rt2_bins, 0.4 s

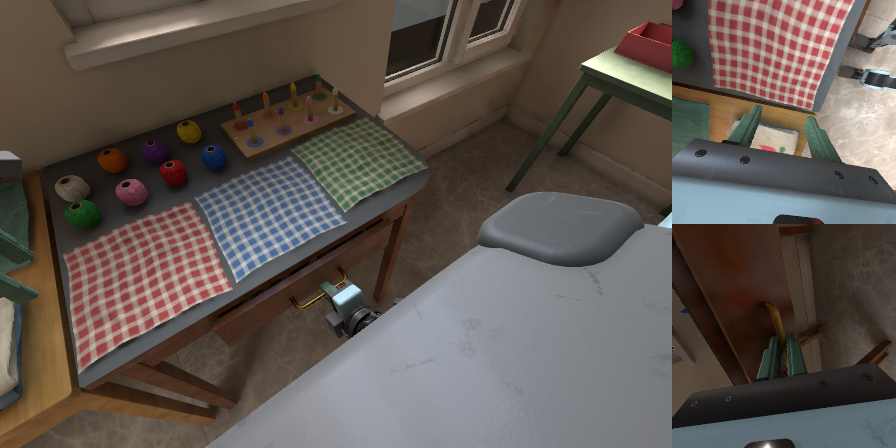R 412 -177 670, 85 0 -52, -52 0 -85, 10. L 576 191 903, -1 -1 -100, -100 0 1, 60. Base. Head -35 53. Camera 191 -43 1253, 49 -34 -80, -58 -82 0

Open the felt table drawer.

0 106 128 127 129 133 128 255 128 128 128 128 128 128 116 128 128 128 128 128
